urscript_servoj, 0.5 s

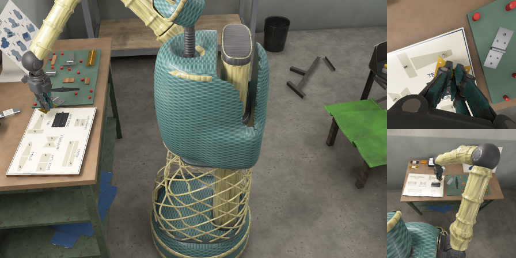R joints 138 10 32 105 -39 -48 79, 705 -30 80, 0 0 -100, -51 -86 0, 8. Torso joints 501. Base. Camera -41 1354 1208, 4 -74 -67, -100 -5 0
servoj([2.4105, 0.1758, 0.5627, 1.8365, -0.6836, -0.8399, 1.3739])
rq_move(236)
set_torso([0.501])
set_base([0.000, 0.000, 0.0000])

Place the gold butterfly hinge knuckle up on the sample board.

servoj([2.3651, 0.0758, 0.7279, 1.8188, -0.7219, -0.8720, 1.1787])
rq_move(243)
set_base([0.000, 0.000, 0.0001])
